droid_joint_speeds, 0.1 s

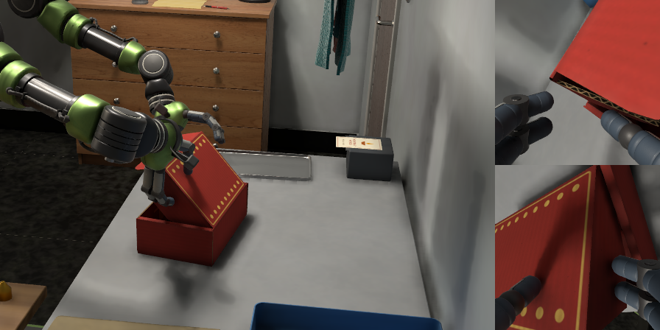R joints 19 1 76 72 -83 86, 485 -177 931, 11 51 -85, -42 -76 -50, 58, tips 0 -39 145, 12 36 147, -12 38 146. L joints -12 -10 81 41 -50 -15, 510 38 924, 83 -43 -34, -51 -38 -77, 38, tips 0 28 145, 12 -28 147, -12 -27 147. Torso joints 833. Camera 769 -1384 1486, -11 92 -38, 99 14 3

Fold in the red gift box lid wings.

[0.03, 0.04, -0.08, 0.06, -0.08, -0.07, 0.57, 0.000, 0.000, 0.000, 0.000, 0.000, 0.000, 0.000, 0.000, 0.000, 0.00, 0.00, 0.01, 0.00, 0.00, 0.00, 0.68, 0.000, 0.000, 0.000, 0.000, 0.000, 0.000, 0.000, 0.000, 0.000, 0.000]
